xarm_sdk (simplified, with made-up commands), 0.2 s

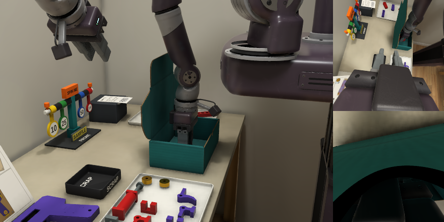R 272 -84 838, 1 1 -100, 0 -100 -1, 42. L 402 173 1154, -1 -73 -68, -100 0 0, 27. Base. Camera 25 865 1276, 29 -90 -31, -95 -31 0
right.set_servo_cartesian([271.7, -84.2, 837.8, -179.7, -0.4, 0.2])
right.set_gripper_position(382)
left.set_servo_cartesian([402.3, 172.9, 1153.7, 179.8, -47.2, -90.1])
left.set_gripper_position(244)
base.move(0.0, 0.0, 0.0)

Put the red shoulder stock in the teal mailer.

right.set_servo_cartesian([272.5, -84.5, 838.2, -179.7, -0.5, 0.2])
right.set_gripper_position(517)
left.set_servo_cartesian([402.3, 173.2, 1153.6, 179.8, -47.3, -90.0])
base.move(-0.2, 0.0, 0.0)
